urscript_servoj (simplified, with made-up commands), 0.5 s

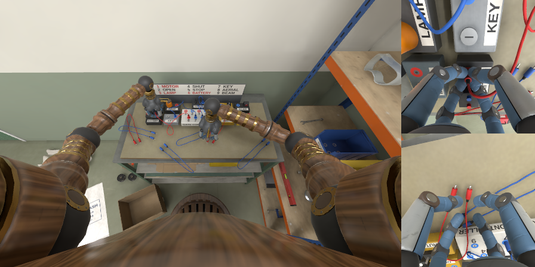R joints 40 48 -96 106 48 -95 31, 563 -55 100, 1 0 -100, 82 57 1, 35, tips 0 -27 179, 27 0 179, 0 27 179, -27 0 179. L joints 46 53 -82 76 50 -90 73, 740 316 83, -1 4 -100, -71 -70 -2, 6, tips 0 13 179, 13 -1 179, 0 -13 179, -13 0 179. Torso joints 572. Base. Head 0 60. Camera 101 -1 919, 50 0 -87, 0 -100 0
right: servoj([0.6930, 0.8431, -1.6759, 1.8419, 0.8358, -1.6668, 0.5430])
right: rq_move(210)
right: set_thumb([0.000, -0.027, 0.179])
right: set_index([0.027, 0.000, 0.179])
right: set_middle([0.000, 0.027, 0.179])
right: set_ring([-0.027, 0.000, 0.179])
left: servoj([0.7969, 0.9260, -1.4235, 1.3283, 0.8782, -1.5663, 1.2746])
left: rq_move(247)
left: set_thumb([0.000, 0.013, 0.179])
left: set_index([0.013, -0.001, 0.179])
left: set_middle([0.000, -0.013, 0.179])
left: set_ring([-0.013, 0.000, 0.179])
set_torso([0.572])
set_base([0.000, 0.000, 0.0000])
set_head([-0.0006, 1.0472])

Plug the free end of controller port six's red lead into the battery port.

right: servoj([0.6892, 0.8447, -1.6716, 1.8377, 0.8393, -1.6673, 0.5411])
right: rq_move(209)
right: set_middle([0.000, 0.028, 0.179])
right: set_ring([-0.027, 0.000, 0.180])
left: servoj([0.7911, 0.9223, -1.4198, 1.3174, 0.8763, -1.5632, 1.2701])
left: rq_move(255)
left: set_thumb([0.000, -0.018, 0.155])
left: set_index([-0.032, 0.000, 0.140])
left: set_middle([0.001, 0.031, 0.141])
left: set_ring([0.032, 0.000, 0.140])
set_torso([0.570])
set_base([0.000, 0.000, -0.0002])
set_head([0.0014, 1.0476])
